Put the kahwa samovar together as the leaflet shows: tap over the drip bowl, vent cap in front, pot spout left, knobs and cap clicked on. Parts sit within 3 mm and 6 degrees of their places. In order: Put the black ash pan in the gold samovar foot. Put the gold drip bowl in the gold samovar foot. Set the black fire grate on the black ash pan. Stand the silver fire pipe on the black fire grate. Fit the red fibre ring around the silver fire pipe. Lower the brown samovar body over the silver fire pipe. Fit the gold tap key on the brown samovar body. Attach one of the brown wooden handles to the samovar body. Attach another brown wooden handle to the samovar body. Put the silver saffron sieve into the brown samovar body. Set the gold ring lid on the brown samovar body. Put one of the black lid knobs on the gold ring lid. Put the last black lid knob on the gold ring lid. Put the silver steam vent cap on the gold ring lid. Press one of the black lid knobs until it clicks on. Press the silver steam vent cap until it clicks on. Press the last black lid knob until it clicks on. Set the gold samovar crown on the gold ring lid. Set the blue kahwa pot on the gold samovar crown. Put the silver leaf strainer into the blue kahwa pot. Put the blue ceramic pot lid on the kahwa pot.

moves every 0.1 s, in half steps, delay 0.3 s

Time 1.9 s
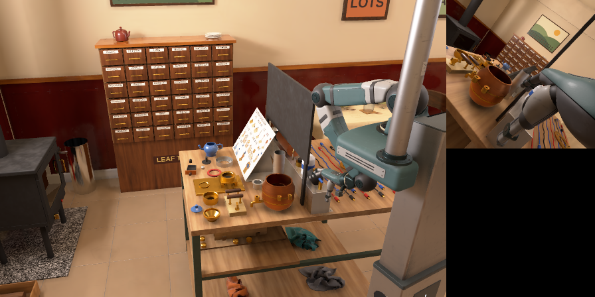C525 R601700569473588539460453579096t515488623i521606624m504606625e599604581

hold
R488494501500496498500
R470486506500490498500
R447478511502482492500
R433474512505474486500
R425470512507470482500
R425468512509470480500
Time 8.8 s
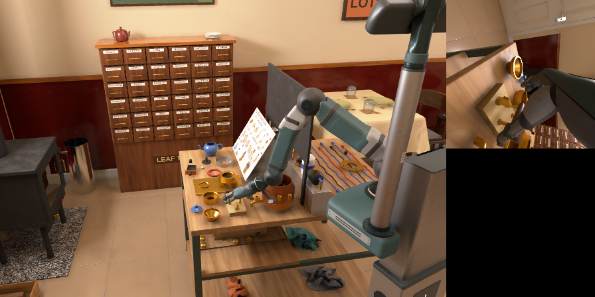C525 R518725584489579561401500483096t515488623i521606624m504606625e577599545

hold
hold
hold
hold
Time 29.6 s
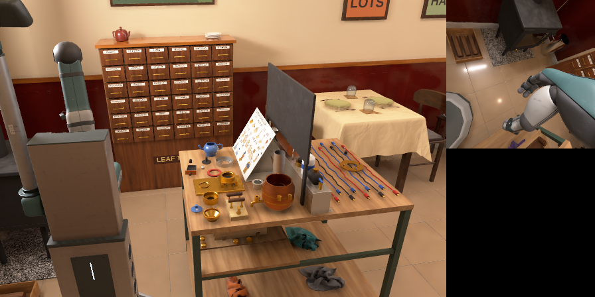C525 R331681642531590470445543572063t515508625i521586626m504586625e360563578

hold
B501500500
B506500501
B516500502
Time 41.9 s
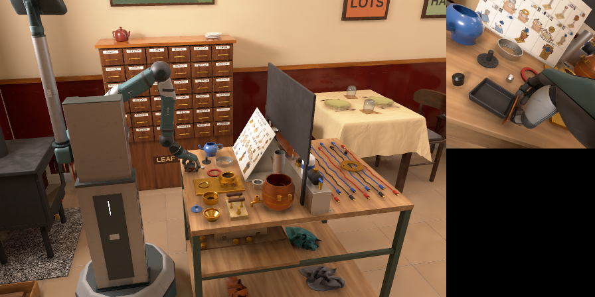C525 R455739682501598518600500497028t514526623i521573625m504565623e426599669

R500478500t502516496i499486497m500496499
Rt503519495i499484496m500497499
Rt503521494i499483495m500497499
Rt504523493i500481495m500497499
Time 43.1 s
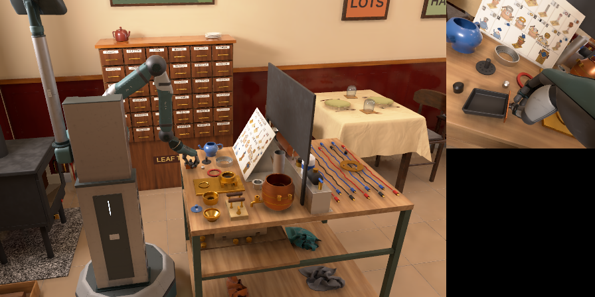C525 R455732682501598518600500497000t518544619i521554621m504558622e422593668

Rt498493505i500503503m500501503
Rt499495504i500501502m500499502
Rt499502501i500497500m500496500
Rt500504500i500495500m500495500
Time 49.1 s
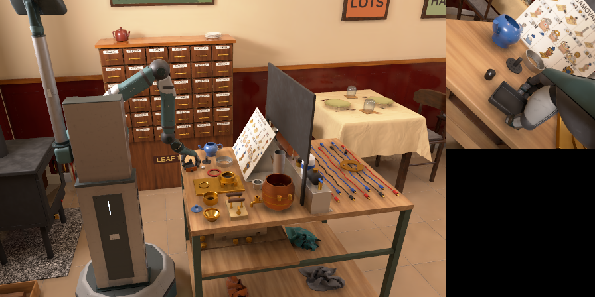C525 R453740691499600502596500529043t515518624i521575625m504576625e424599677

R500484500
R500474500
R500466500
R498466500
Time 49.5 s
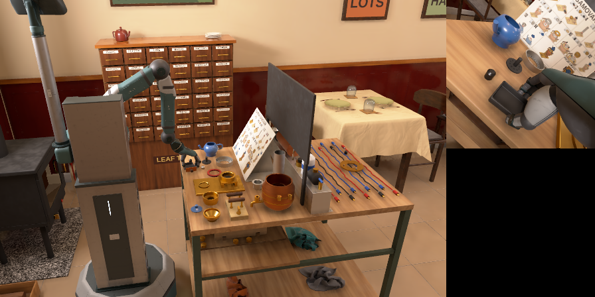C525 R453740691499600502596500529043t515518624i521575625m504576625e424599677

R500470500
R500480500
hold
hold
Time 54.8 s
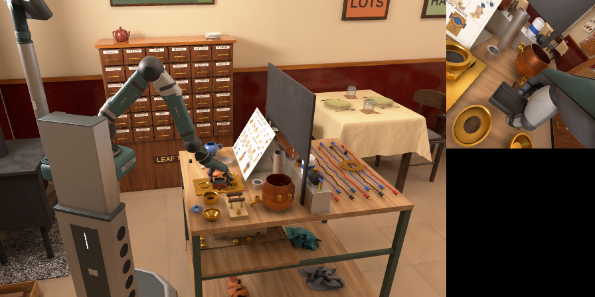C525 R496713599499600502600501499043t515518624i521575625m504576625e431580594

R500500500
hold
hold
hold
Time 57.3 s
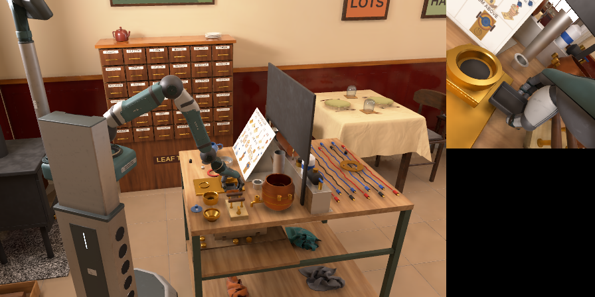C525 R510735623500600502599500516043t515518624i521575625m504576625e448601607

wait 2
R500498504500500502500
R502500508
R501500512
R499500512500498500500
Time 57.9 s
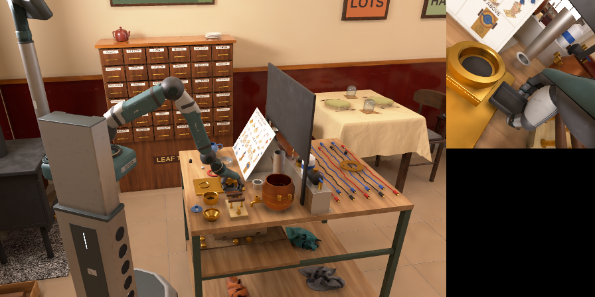C525 R510737623500600502599500517043t515518624i521575625m504576625e448603607

R497500512
R497500512
R500498498
hold
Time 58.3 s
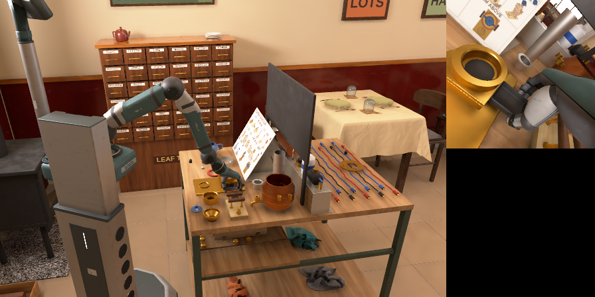C525 R510737625499600502599501517043t514518624i521575625m504576625e448603608

hold
hold
Rt503523495i500484496
hold
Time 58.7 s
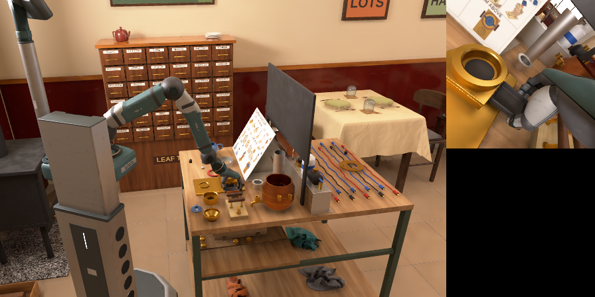C525 R510737625499600502599501517043t514518624i520575625m504576625e448603608

R500500504
R498500508
R497500510502500500500
R497500510
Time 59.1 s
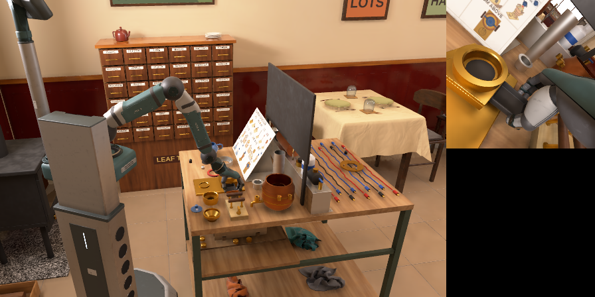C525 R510737625499600502598501518043t514518624i521575625m504576625e448603608

R497500510
R497500512
R497500512502500500500
R497500512
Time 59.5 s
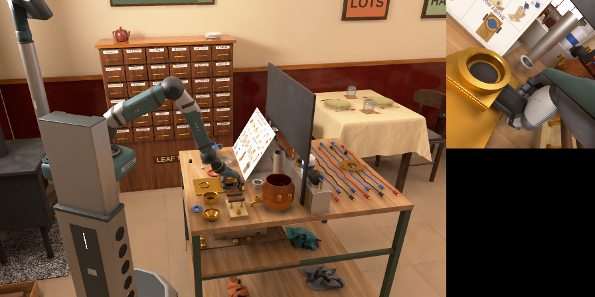C525 R510737627499600503598501518043t515518624i521575625m504576625e448603609

R497500512500498500500
R497500512500498500500
R499500512
R499500512
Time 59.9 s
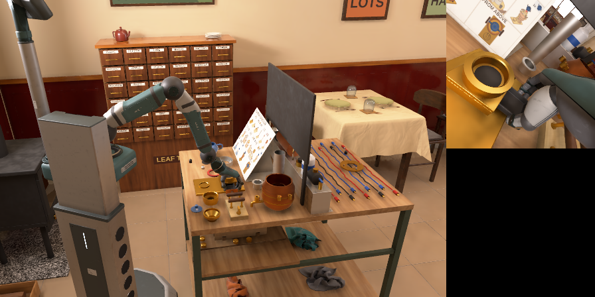C525 R509737629499600504598501518043t515518624i521575625m504576625e448604610

R497500512502500500500
R497500512
R497500510500498500500
hold
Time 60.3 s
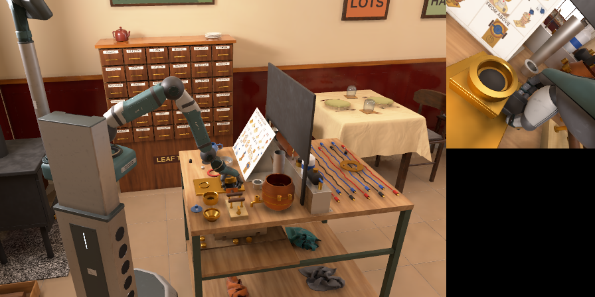C525 R509737631499600504598501519043t515518624i521575625m504576625e448604611

Rt501512498i500492499m500496499
Rt499500500i500499500m500500501
Rt500498500i500502500m500502500
Rt500496500i500504500m500504500
Rt501494500i500507500m500507500
Rm500505500
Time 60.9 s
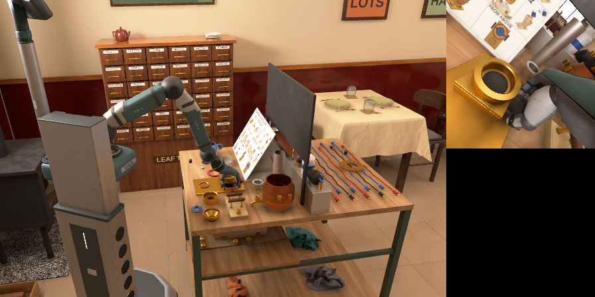C525 R509737633499600504598500519045t514517624i521576625m504576625e448604612

Rt501498500i500503500m500502500
hold
hold
hold
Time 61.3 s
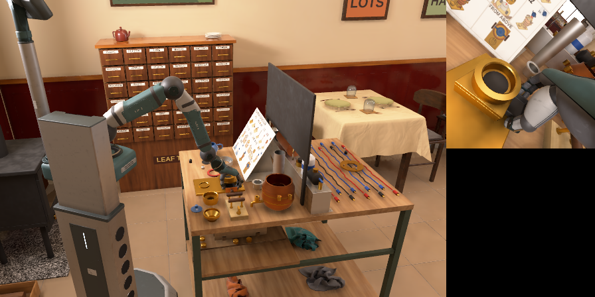C525 R509737633499600504598500520057t515511624i521582625m504582625e448604612

R500482500
R500466496t500507500i500494500m500494500
R503462484500504500500t500513500i500488500m500488500
R506472470500506500500t500512500i500488500m500488500
R508484456500510500500t500506500i500497500m500499500
R509496448500510500500i500497500m500497500
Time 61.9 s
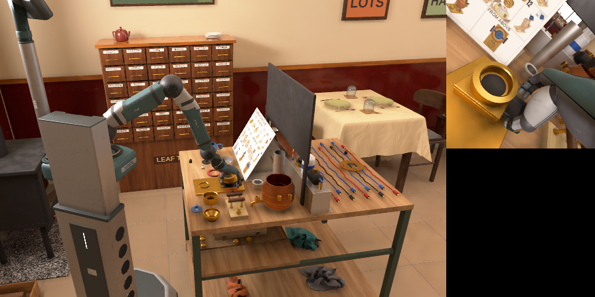C525 R509733632499600504598500519050t515514624i521579625m504579625e446600611

R508512458500508500500t500502499i500497499
R506526470500506500500t501512497i500490498m500493498
R503534486t500503500i500497500m500499500
R500532496t501511498i500494499m500497499
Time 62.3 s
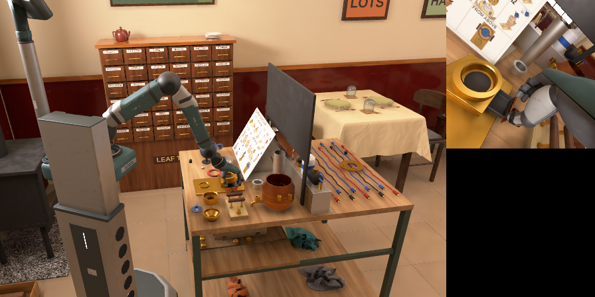C525 R510730624499600505599500513034t515523624i521571625m504571625e446599606

R500518506500498500500t499495502i500504501m500502501
R497506514500496500500
R497500518500496500500
R495500520500496500500
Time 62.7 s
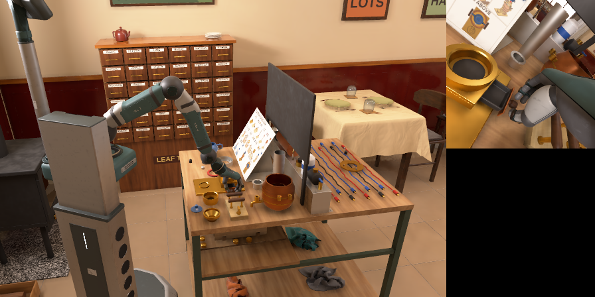C525 R511736621499600505599501511019t516532623i521564624m504567625e449603606

R497500522500496500500
R495500522500496500500t500499500
R495500520500496500500i501500500
R495500520500496500500
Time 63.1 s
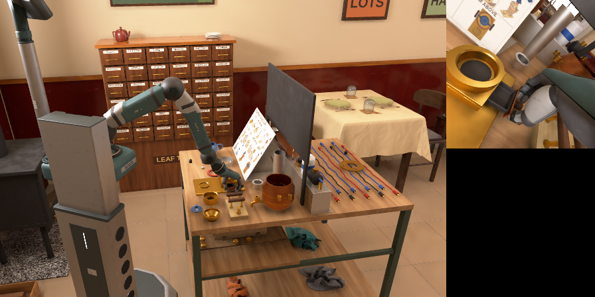C525 R510737625499600505599501514029t515525625i521569625m504569625e448603608

R497498522500496500500
R497498522500496500500
R497500518500496500500
R497500514
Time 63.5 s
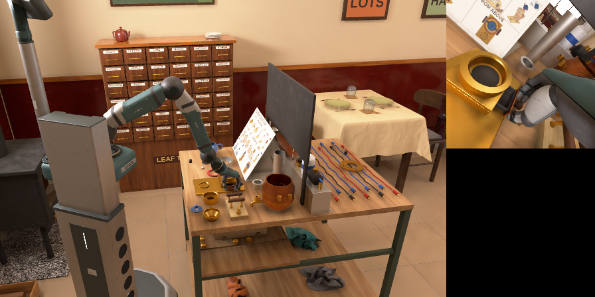C525 R510737628499600505599501516030t515525625i521569625m504569625e448603610

R497500512500498500500
R497500510
hold
hold
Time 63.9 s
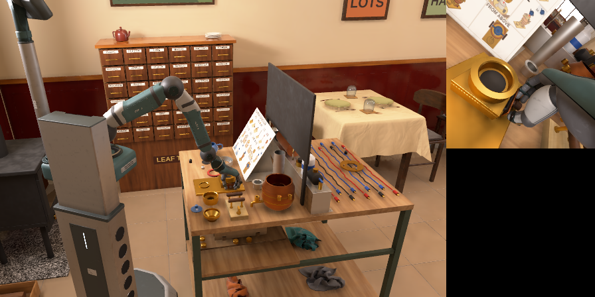C525 R509737632498600505598501519030t515525625i521569625m504569625e448603612

Ri500501501
hold
R500496500i499500500
R500482494
R503466488500500498500t500495500i500505500m500505500
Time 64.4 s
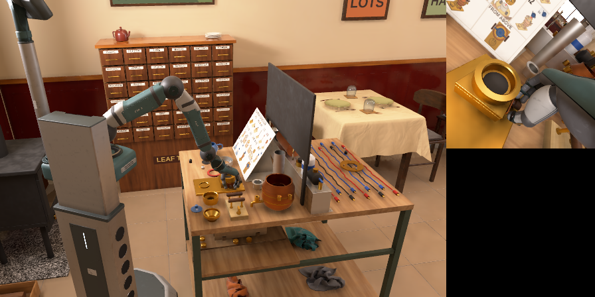C525 R509737633498600505598501519030t515525625i521570626m504569625e448604612

R501454486500502498500t500483500i500517500m500517500
R499450486t500472500i500527500m500525501
R490448467498504500500m500523500
R481448445498508500500i500512499
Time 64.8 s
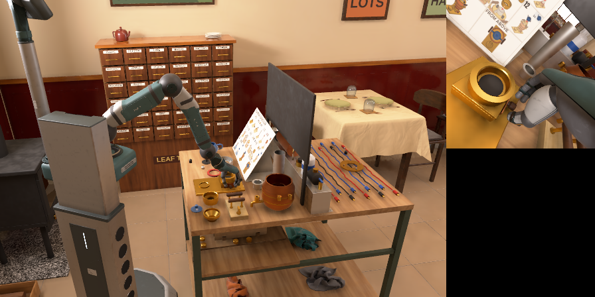C525 R509732632499600504598500519036t515522625i521573626m504572625e446601611

R470454422498512500500
R465462408498516500500
R461472400498518500500
R459482396496518500500
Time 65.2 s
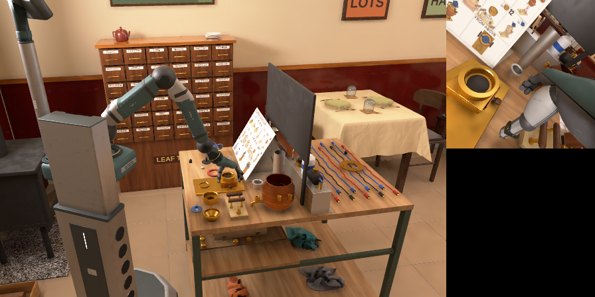C525 R506721623500600504599499515087t515496625i521597626m504598626e441591607

R460496392496518500500
R462508392496520502500
R463518396498522502500
R465526404498520500500
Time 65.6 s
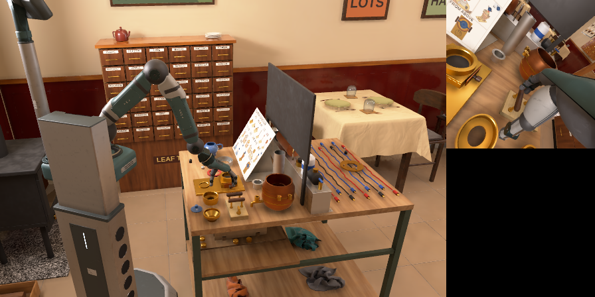C525 R498716603501600502600499502088t515495625i521598625m504598626e435583597

R470532418498518500500
R478534433498514500500
R484532453498510500500
R489528471
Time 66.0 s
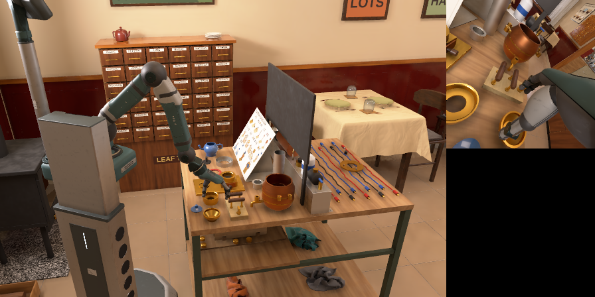C525 R490721582501600501599499486088t515495625i521598625m504598626e436584585

R495516486
R498506494
R500500498500500500500
hold
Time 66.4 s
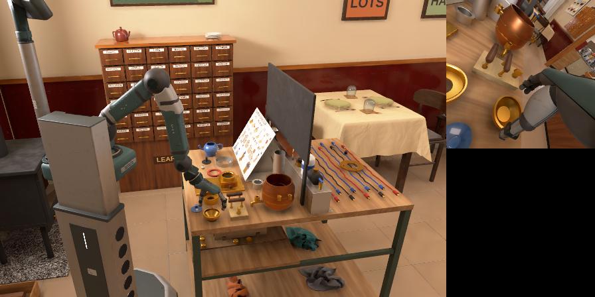C525 R487726575501600500598499482088t515495625i521598625m504598626e438588581

R500500500
R500504500
R498510500502502502500
R498512498
R500512498
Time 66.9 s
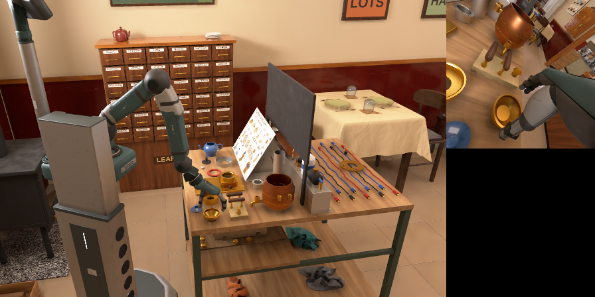C525 R487727575501600499598499482088t515495625i521598625m504598626e439589580

R500510498
R500510500
R500510500
R500512500
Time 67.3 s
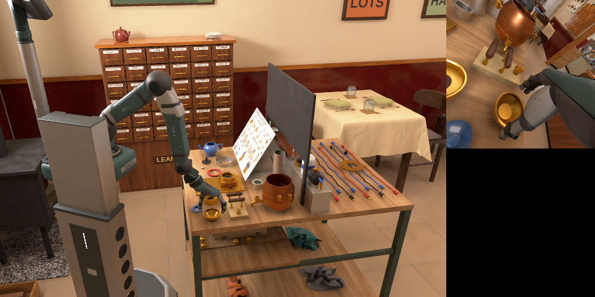C525 R487729575500600500598500481088t515495625i521598625m504598626e440590580

R500512500
R500510500
R500510500
R500512500
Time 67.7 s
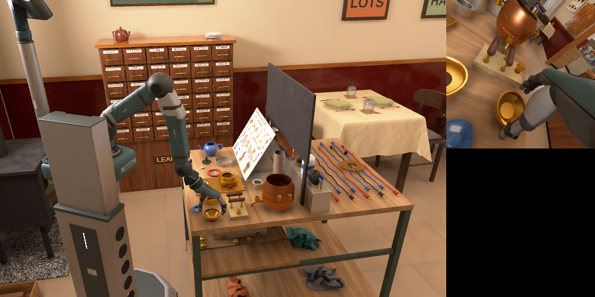C525 R487732575500600500598500481088t515495625i521598625m504598626e442593580

R500512500
R500510500
hold
hold
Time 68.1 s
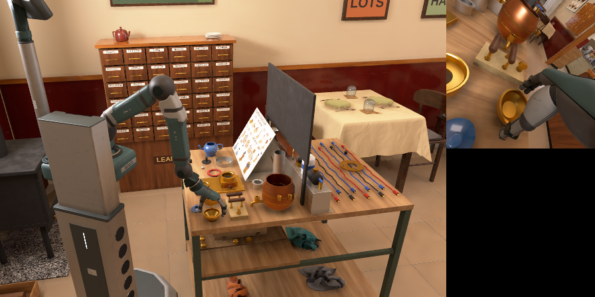C525 R487734575500600500598500481088t515495625i521598625m504598626e443594579

hold
Rt500509500i500495500m500490500
hold
Rt500503500i500495500m500496500
Rt500503500i500495500m500498500
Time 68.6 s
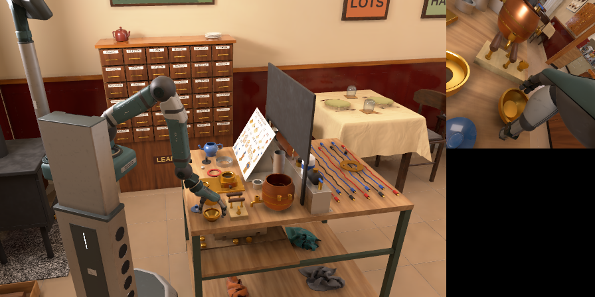C525 R487735575500600500598500481084t515498625i521596625m504596626e444595579

Rt500502500i500498500
Rt500508500i500496500m500496499
Rt501513500i500493500m500495499
hold
Rt500513500i500491501m500494500
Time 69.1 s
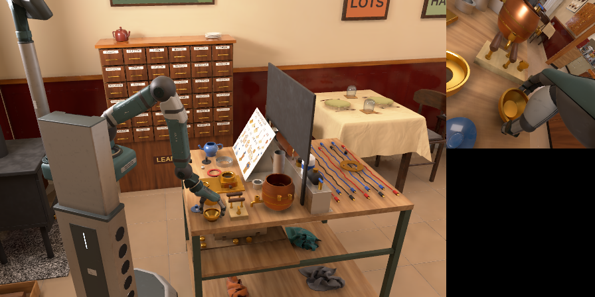C525 R487735575500600500598500481073t515503625i521591625m504590626e444595579

Rt500513500m500493500
R500496500
R500488500498498498500i500492500
R498478500
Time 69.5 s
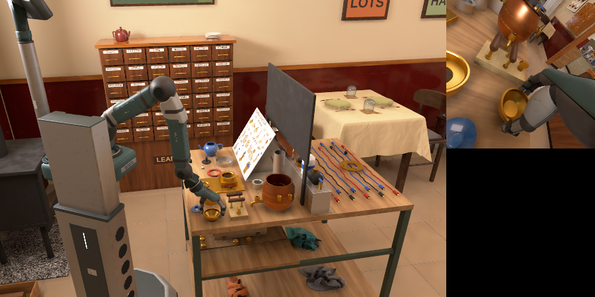C525 R487735575500600500598500481070t515505625i521589626m504589625e444595579

R498468500
R500464500
R500468500
R500478500
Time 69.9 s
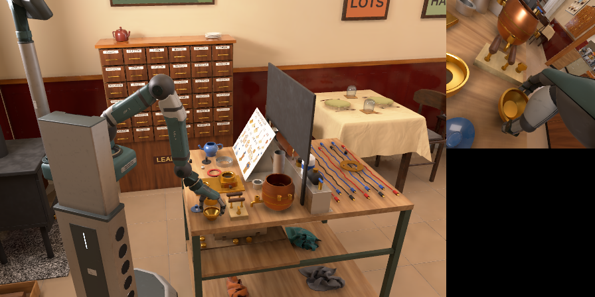C525 R487732575501600499598499481070t515504625i521589626m504589625e443594580

hold
R500498500
hold
hold
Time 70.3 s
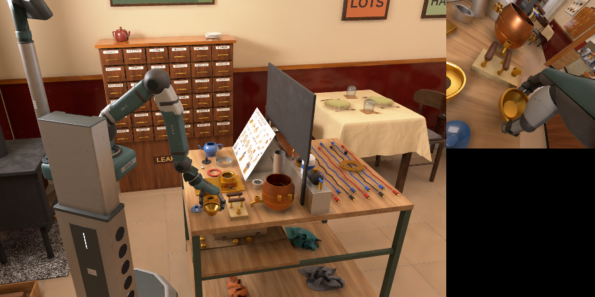C525 R487726575501600499598499481070t515504625i521589626m504589625e439588580

R495490520502496502500
R492480544502490502500
R486472569500484500500
R483468587500480500500
R481468601500476500500
